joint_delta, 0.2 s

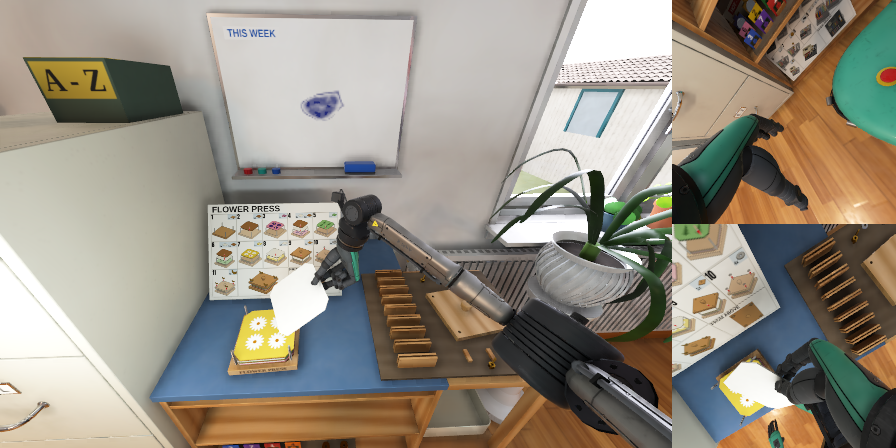R joints 64 17 -52 75 -118 93 -66, 555 11 985, -15 76 -63, 33 -57 -76, 0, tips 15 41 124, 24 53 126, 6 54 125, -10 43 56, -22 42 51. L joints -15 39 -54 57 -43 -21 100, 50 374 457, -34 19 -92, -94 -2 34, 96, tips 15 12 123, 21 -106 124, 4 -106 125, -13 -107 122, -28 -104 102. Torso joints 311. Base. Head -3 26. Camera 119 -5 1392, 87 -5 -50, -6 -100 0

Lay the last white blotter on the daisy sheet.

R465478515495515477581501t502514495i497492497m500495498r500500500l500500500 L500500500500499500500500t500500500 B500500500
